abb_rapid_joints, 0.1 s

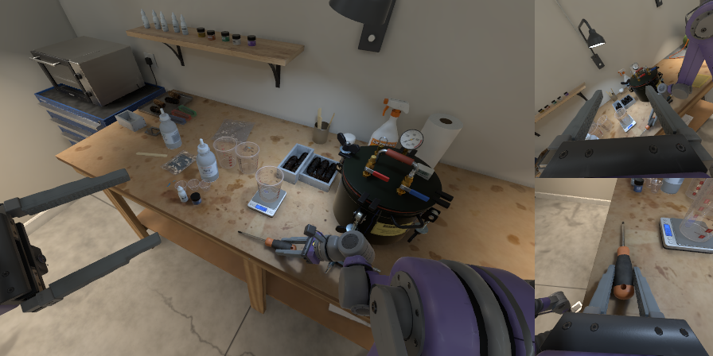R joints 28 6 151 55 74 96, 358 -177 19, 55 57 -61, 72 -69 0, 33. L joints 39 -36 70 86 107 60, 241 78 471, 36 -93 -10, -87 -29 -40, 80. Torso joints 313. Camera 35 -25 695, 66 -21 -72, -30 -95 0
T_ROB_R: MoveAbsJ [27.9,6.5,151.2,54.9,74.3,95.8], vmax, fine, tool0;
T_ROB_R: g_MoveTo 32.8;
T_ROB_L: MoveAbsJ [38.9,-36.3,70.3,86.3,107.3,59.7], vmax, fine, tool0;
T_ROB_L: g_MoveTo 80.0;
Set_torso [312.9];

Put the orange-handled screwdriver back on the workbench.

T_ROB_R: MoveAbsJ [27.9,6.5,151.2,54.9,74.4,95.7], vmax, fine, tool0;
T_ROB_R: g_MoveTo 0.0;
T_ROB_L: MoveAbsJ [38.9,-36.2,70.3,86.3,107.3,59.7], vmax, fine, tool0;
